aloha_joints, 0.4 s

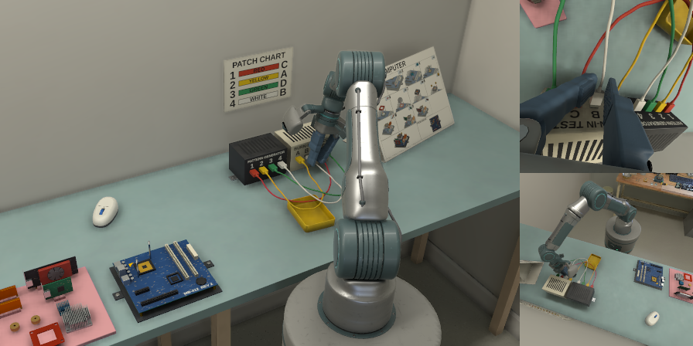R joints 17 48 78 16 62 -39, 649 -131 876, -4 26 -96, -23 94 26, 16. Torso joints 137. Base. Camera -843 512 1909, 79 -25 -56, -29 -96 2
[0.302, 0.839, 1.357, 0.273, 1.080, -0.685, 0.18, 0.137, 0.000, 0.000, 0.000]

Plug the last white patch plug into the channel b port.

[0.297, 0.855, 1.332, 0.272, 1.088, -0.677, 0.00, 0.137, 0.000, 0.000, 0.000]
